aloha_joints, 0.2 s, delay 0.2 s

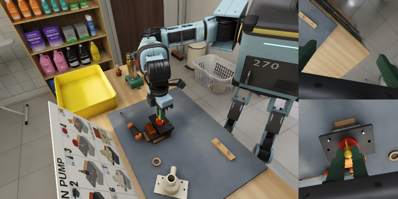R joints 105 61 -76 103 85 -95 72, 499 -345 110, 1 0 -100, 49 87 0, 14. L joints 153 30 -93 101 125 -99 73, 418 111 359, 0 0 -100, 0 100 0, 110. Torso joints 409. Base. Camera 909 -84 620, -60 -45 -66, -54 84 -8
[2.675, 0.521, -1.616, 1.759, 2.173, -1.730, 1.277, 1.00, 1.838, 1.056, -1.327, 1.804, 1.491, -1.658, 1.250, 0.13, 0.409, 0.000, 0.000, 0.000]

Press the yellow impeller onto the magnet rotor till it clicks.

[2.674, 0.520, -1.617, 1.759, 2.173, -1.730, 1.277, 1.00, 1.830, 1.056, -1.330, 1.803, 1.485, -1.650, 1.248, 0.24, 0.409, 0.000, 0.000, 0.000]
